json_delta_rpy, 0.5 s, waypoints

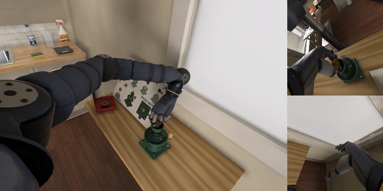R 546 18 549, 0 0 -100, 100 0 0, 96, tips 15 -12 123, 21 106 124, 4 106 125, -13 107 122, -28 104 102. L 439 434 175, -1 0 -100, 89 46 -1, 19, tips 22 -30 124, 24 -63 124, 5 -66 126, -10 -43 56, -22 -42 51. Camera 195 12 661, 30 75 -59, 94 -34 5

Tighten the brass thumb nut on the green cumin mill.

{"right": {"position": {"x": 0.7, "y": -0.1, "z": -0.3}}, "left": {"position": {"x": 1.2, "y": -1.0, "z": 0.5}, "rotation": {"roll": -0.1, "pitch": -0.3, "yaw": -2.4}, "grip": 0.03, "thumb": {"thumb_x": -14.1, "thumb_y": -18.2, "thumb_z": -6.9}, "index": {"index_x": -1.3, "index_y": 4.4, "index_z": -1.4}, "middle": {"middle_x": 1.7, "middle_y": 13.9, "middle_z": -5.9}, "ring": {"ring_x": -0.1, "ring_y": -0.3, "ring_z": 0.0}, "little": {"little_x": 0.4, "little_y": 0.0, "little_z": -0.1}}}
